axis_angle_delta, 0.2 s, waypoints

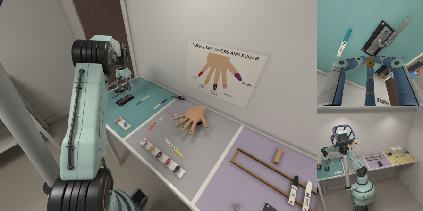R 415 459 936, 6 4 -100, -11 99 4, 20, tips 0 -18 145, 16 9 145, -15 9 145. Base. Camera 22 -243 1449, 51 55 -66, 69 -72 -6

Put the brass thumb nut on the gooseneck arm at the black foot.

position: -0.1 0.3 -2.9; rotation: -0.64 0.76 0.14 3.7; gripper: 0.5; thumb: 0.0 1.0 -0.5; index: -1.3 -0.7 -0.7; middle: 1.3 -0.7 -0.7
